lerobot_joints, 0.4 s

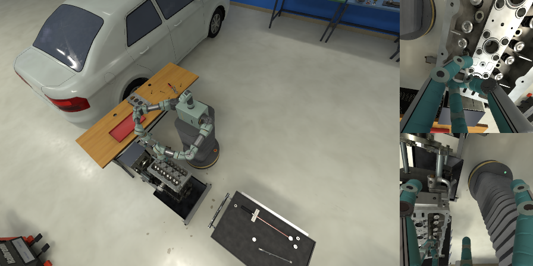R joints 97 46 -85 102 146 -121 -66, 465 -229 1024, -12 8 -99, -96 25 14, 142, tips 0 -82 146, 71 41 147, -71 41 147. L joints 83 9 -76 83 120 -124 -17, 541 -12 967, 8 -1 -100, 66 75 5, 24, tips 0 -11 138, 22 15 146, 14 -17 141. Torso joints 361. Base. Camera 748 730 2515, -36 -34 -87, -57 82 -9
{"right_j1.pos": 96.6, "right_j2.pos": 46.4, "right_j3.pos": -85.3, "right_j4.pos": 102.4, "right_j5.pos": 146.4, "right_j6.pos": -121.0, "right_j7.pos": -65.7, "right_grip.pos": 100, "right_thumb_x.pos": 0.0, "right_thumb_y.pos": -82.4, "right_thumb_z.pos": 146.3, "right_index_x.pos": 71.1, "right_index_y.pos": 40.9, "right_index_z.pos": 147.1, "right_middle_x.pos": -71.2, "right_middle_y.pos": 41.2, "right_middle_z.pos": 147.0, "left_j1.pos": 83.5, "left_j2.pos": 8.7, "left_j3.pos": -75.6, "left_j4.pos": 82.6, "left_j5.pos": 120.4, "left_j6.pos": -124.2, "left_j7.pos": -16.9, "left_grip.pos": 17, "left_thumb_x.pos": 0.0, "left_thumb_y.pos": -10.8, "left_thumb_z.pos": 138.2, "left_index_x.pos": 21.8, "left_index_y.pos": 15.4, "left_index_z.pos": 146.4, "left_middle_x.pos": 13.8, "left_middle_y.pos": -17.3, "left_middle_z.pos": 140.9, "t1.pos": 360.5, "forward.pos": 0.0, "left.pos": 0.0, "turn_left.pos": 0.0}

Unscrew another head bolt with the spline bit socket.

{"right_j1.pos": 96.6, "right_j2.pos": 46.4, "right_j3.pos": -85.3, "right_j4.pos": 102.4, "right_j5.pos": 146.4, "right_j6.pos": -121.0, "right_j7.pos": -65.7, "right_grip.pos": 100, "right_thumb_x.pos": 0.0, "right_thumb_y.pos": -82.4, "right_thumb_z.pos": 146.5, "right_index_x.pos": 70.3, "right_index_y.pos": 40.5, "right_index_z.pos": 147.1, "right_middle_x.pos": -71.2, "right_middle_y.pos": 41.2, "right_middle_z.pos": 147.0, "left_j1.pos": 83.9, "left_j2.pos": 9.7, "left_j3.pos": -76.5, "left_j4.pos": 83.0, "left_j5.pos": 119.5, "left_j6.pos": -121.2, "left_j7.pos": -9.5, "left_grip.pos": 6, "left_thumb_x.pos": 0.0, "left_thumb_y.pos": -5.7, "left_thumb_z.pos": 141.7, "left_index_x.pos": -9.6, "left_index_y.pos": 5.6, "left_index_z.pos": 138.3, "left_middle_x.pos": 8.6, "left_middle_y.pos": 4.9, "left_middle_z.pos": 138.9, "t1.pos": 360.6, "forward.pos": -0.1, "left.pos": 0.0, "turn_left.pos": 0.0}
